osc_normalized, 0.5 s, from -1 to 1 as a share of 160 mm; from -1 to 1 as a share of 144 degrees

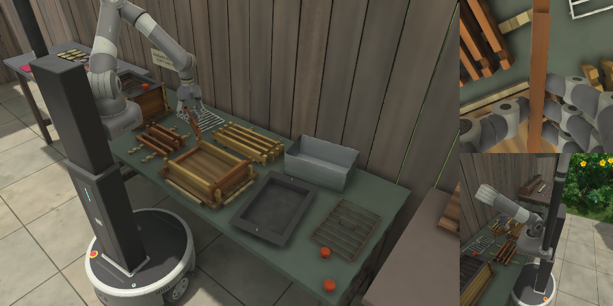R 394 -148 189, 0 0 -100, 84 -55 0, 9, tips 0 -17 175, 30 15 178, 0 15 178, -30 15 178. Base. Camera -643 -1164 1016, 64 49 -59, 58 -81 -4

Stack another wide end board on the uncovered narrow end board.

[0.000, 0.000, 0.000, 0.000, 0.000, 0.000, 1.00, 0.000, 0.000, 0.000, 0.000, 0.000, 0.000, 0.000, 0.000, 0.000, 0.000, 0.000, 0.000, -0.443, 0.003, -0.002]
